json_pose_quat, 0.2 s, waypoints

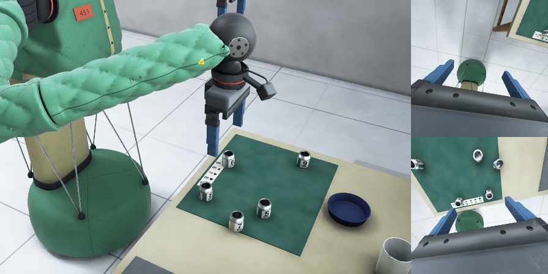R 810 -381 162, 0 0 -100, 0 -100 0, 110. L 641 3 244, 0 0 -100, 0 -100 0, 110. Camera 1094 -1046 663, -36 73 -58, 89 46 2
{"right": {"position": [0.810, -0.381, 0.162], "rotation": [0.001, -1.000, 0.000, 0.001], "gripper": 0.110}, "left": {"position": [0.641, 0.003, 0.244], "rotation": [0.001, -1.000, 0.000, 0.001], "gripper": 0.110}}

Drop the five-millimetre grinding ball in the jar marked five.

{"done": true}
